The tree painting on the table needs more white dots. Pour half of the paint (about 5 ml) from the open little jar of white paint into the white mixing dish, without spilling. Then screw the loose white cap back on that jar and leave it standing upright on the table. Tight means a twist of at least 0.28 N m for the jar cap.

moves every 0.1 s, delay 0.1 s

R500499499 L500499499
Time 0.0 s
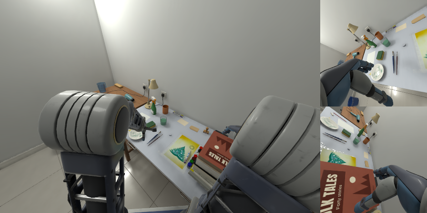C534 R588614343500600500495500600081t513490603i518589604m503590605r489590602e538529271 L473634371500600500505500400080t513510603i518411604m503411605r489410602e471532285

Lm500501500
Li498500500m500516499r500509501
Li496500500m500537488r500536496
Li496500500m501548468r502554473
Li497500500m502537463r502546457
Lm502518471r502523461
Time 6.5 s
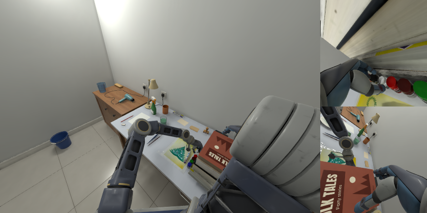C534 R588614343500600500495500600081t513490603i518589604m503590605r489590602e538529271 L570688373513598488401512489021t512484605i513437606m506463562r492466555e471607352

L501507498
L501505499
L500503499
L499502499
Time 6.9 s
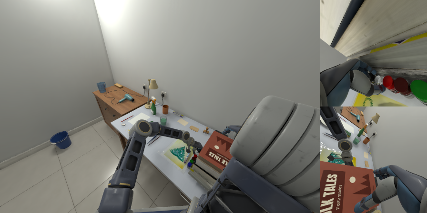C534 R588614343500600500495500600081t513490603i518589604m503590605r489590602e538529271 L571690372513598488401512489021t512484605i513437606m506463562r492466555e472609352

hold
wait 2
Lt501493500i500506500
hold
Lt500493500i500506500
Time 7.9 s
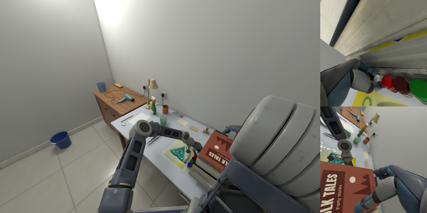C534 R588614343500600500495500600081t513490603i518589604m503590605r489590602e538529271 L570691372513598488401512489009t513476605i513445606m506463562r492466555e472609352

Lt500493498i501507498m500500498r500500498
Lm500500497
Lt500490498i501509498r500500497
Lm500500497
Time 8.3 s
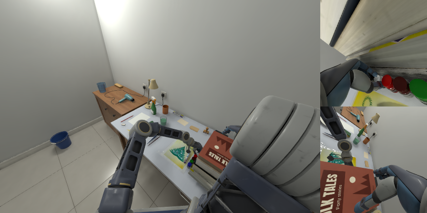C534 R588614343500600500495500600081t513490603i518589604m503590605r489590602e538529271 L570691372513598488401512489008t512475605i513446606m506463560r492466554e472609352

hold
Lm500500497r500500498
L500498500
L500497500
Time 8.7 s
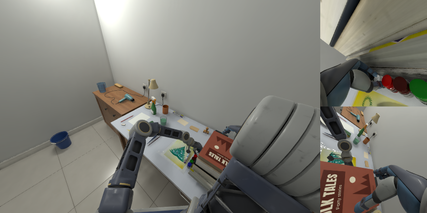C534 R588614343500600500495500600081t513490603i518589604m503590605r489590602e538529271 L570691372513598488401512489007t512475605i512446606m506463557r492466551e472609352

L499494500
L498490500t502491497m500500499r500499499
L496486503
L491483507
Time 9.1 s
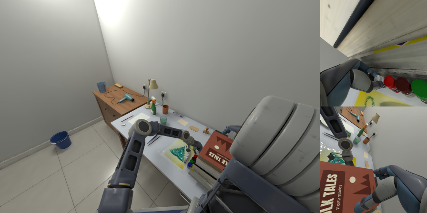C534 R588614343500600500495500600081t513490603i518589604m503590605r489590602e538529271 L570688373513598488401512489007t512475605i512446606m506463556r492466550e471608352

L486481510
L483480512
L477482512500498500500
L467486511500494500500
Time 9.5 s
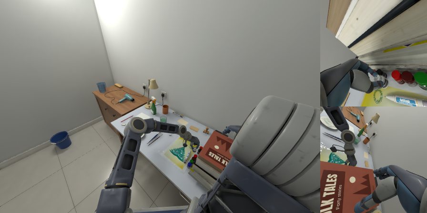C534 R588614343500600500495500600081t513490603i518589604m503590605r489590602e538529271 L562679379513598489401512488007t513475605i512446606m506463556r492465550e463603351

L459492508500491500500
L453496506500490500500
L450499505500489500500
L449500504500488500500
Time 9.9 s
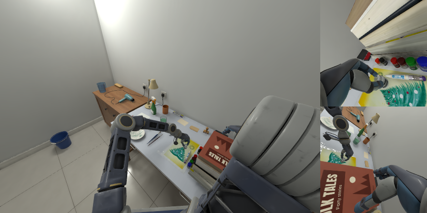C534 R588614343500600500495500600081t513490603i518589604m503590605r489590602e538529271 L545677382514598490404512475007t513475605i512446606m506463556r492465550e452597349

L449500504500488500500
L449500504500488501500t500491498i502510497
L450499504500488501500
L450499505500488500500
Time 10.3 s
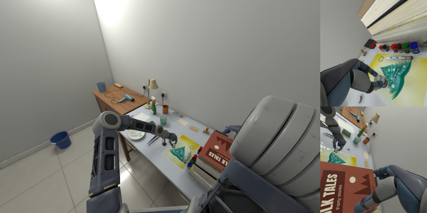C534 R588614343500600500495500600081t513490603i518589604m503590605r489590602e538529271 L522678384515599493410511458007t513475605i513446606m506463556r492465550e437589343

L450500505500488500500
L450500504500488500500
L451500503500488500500
L452501504500488500500
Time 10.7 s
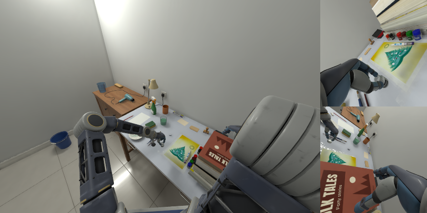C534 R588614343500600500495500600081t513490603i518589604m503590605r489590602e538529271 L500678386517599496420512442008t512476605i513447606m506463556r492465550e423584335

L458505504500490500500
L469511502500493500500
L481516501500495500500t502490498i501508498
L492520501
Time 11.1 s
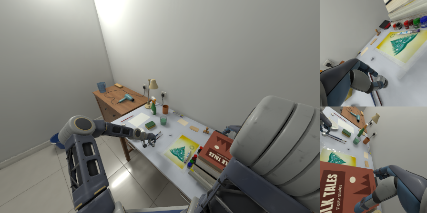C534 R588614343500600500495500600081t513490603i518589604m503590605r489590602e538529271 L484682388517598499428512431008t512476605i513447606m506463556r492465550e413584329

L498519500
L500513499
L500507499
L500504499
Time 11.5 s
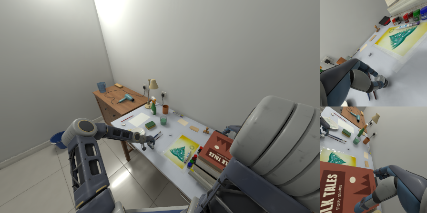C534 R588614343500600500495500600081t513490603i518589604m503590605r489590602e538529271 L483689388517598499429512430007t513475605i513446606m506463556r492465550e412590331

L500503499
hold
L500500499
hold
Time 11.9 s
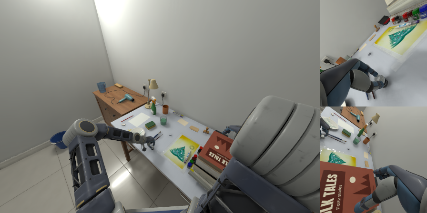C534 R588614343500600500495500600081t513490603i518589604m503590605r489590602e538529271 L483690388517599499429512430007t513475605i513446606m506463556r492465550e413591332

hold
hold
Lt501495499i500504499
Lt501500500i500501500
Lt500502500i500498500
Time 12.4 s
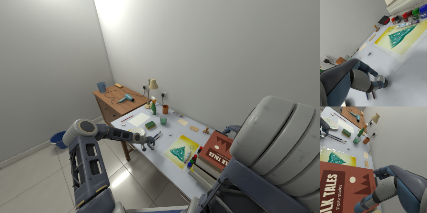C534 R588614343500600500495500600081t513490603i518589604m503590605r489590602e538529271 L482690388517599499429512430008t513475605i513446606m506463556r492465550e413591332

Lt500504500i500496500
Lt500510499i500490499m500500502r500500501
Lt500514499i500486499m500500504r500501503
Lt500511499i500490499m500500505r500501504
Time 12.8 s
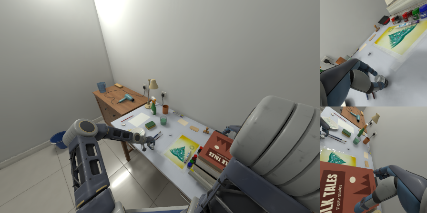C534 R588614343500600500495500600081t513490603i518589604m503590605r489590602e538529271 L482690388517599499429512430014t513479605i513442606m506463556r492465550e413591332

Lt500505500m499500504r500501504
Lt500501500m499500503
Lr500500502
hold
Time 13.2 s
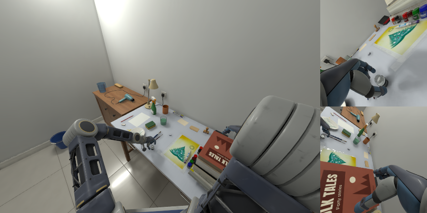C534 R588614343500600500495500600081t513490603i518589604m503590605r489590602e538529271 L482690388517599499429512430029t513489605i513432605m505463562r492466555e413591332

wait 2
L500497499
L501493499500499501500
L501489499500498502500
L501488499500494504500
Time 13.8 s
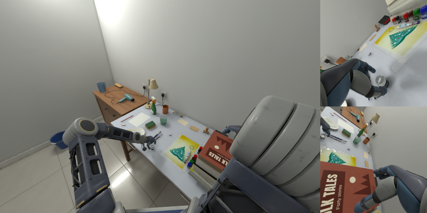C534 R588614343500600500495500600081t513490603i518589604m503590605r489590602e538529271 L483689388516599499430511430029t513489605i513432605m505463562r492466555e414589331

L502490499500489507500
L502491499500488509500
L501492499500488509500
L500493500500490507500
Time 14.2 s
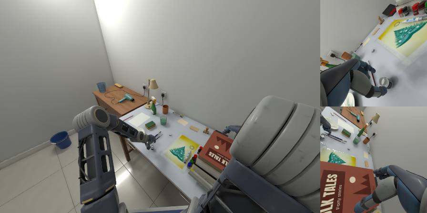C534 R588614343500600500495500600081t513490603i518589604m503590605r489590602e538529271 L483685388506600500441504420029t513489605i513432605m505463562r492466555e430574333

L500495500500493504500e532485500
L500497499500496502500
L501498499500499501500
L500499499
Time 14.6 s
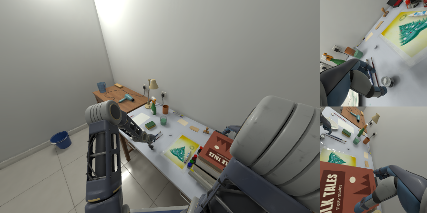C534 R589610342500600500494500600081t513490603i518589604m503590605r489590602e539525271 L483679387500600501449501414029t513489605i513432605m505463562r492466555e446562332

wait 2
Li500499501m500500501
Lt500505500i501494501m500499510
L500499499t500512500i503488501m499491527
Lt500518499i505482499m499467540
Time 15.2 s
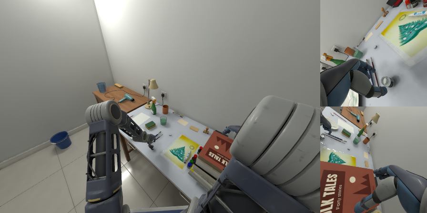C534 R589610342500600500494500600081t513490603i518589604m503590605r489590602e539525271 L483679387500600500448500414032t513491605i513429606m505464567r492466555e446562332

Lt500517498i505487499m500450533
Li504491498m501460517
Lm502476502
Lm501489500
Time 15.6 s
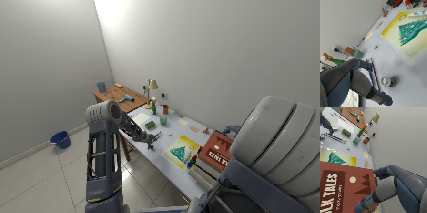C534 R589610342500600500494500600081t513490603i518589604m503590605r489590602e539525271 L483679387500600500448500414080t513509603i519413605m505418606r492466555e446562332

Lt500501500
Lm500496500
hold
hold
L500501499t500490501i501504500m500506500
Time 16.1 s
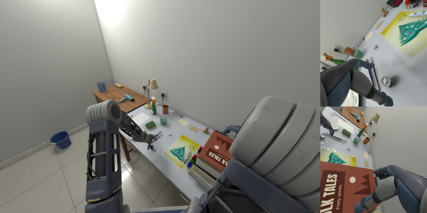C534 R589610342500600500494500600081t513490603i518589604m503590605r489590602e539525271 L483679387500600500448500414080t513511603i519413605m505410605r492466555e446562332

L500503499t500483501i501511500m500512500
L500506500t500484501m500512500
L500508500t500487500m500512500
L501511499t500494500i500508499m500512500
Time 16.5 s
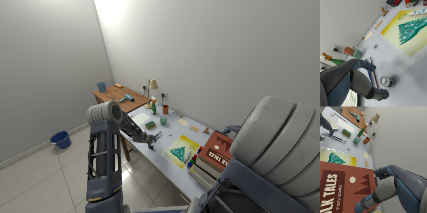C534 R589610342500600500494500600081t513490603i518589604m503590605r489590602e539525271 L484682388500600500448500414060t513495604i520424606m505422605r492466555e446563333

L501512499t500494500i500511500m500512500
L501512499t500494500i500506500m500505500
L500512499500500501500i500505500m500505500
L500510500t500497500i500501500m500501500
